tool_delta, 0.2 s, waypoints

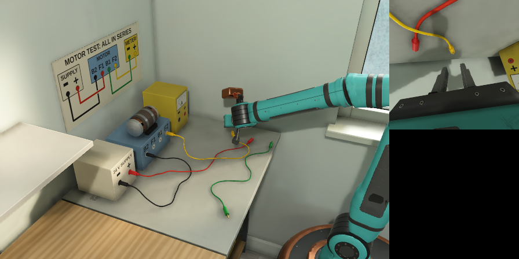R 166 782 1314, -3 62 78, -100 0 -4, 30. Camera 854, 0 52 85, 100 0 0

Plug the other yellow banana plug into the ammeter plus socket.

R504500509
